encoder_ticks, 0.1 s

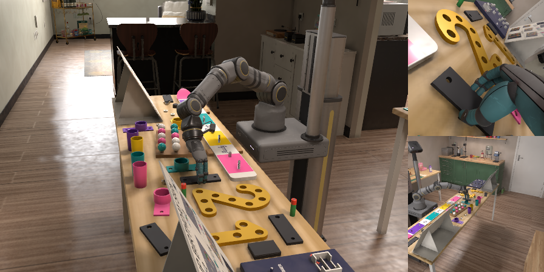R joints -25 56 24 56 14 47 -63, 473 432 12, 0 2 -100, 0 100 2, 37, tips 13 14 104, 18 64 105, 3 65 105. Torso joints 430. Base. Camera 757 1522 589, -24 -90 -36, -97 25 2
1763,2689,2321,2690,2213,2587,1335,37,13,14,104,18,64,105,3,65,105,430,0,0,2048

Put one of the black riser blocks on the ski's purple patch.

1761,2659,2315,2702,2213,2591,1362,22,14,29,102,17,53,103,3,59,104,430,0,0,2048
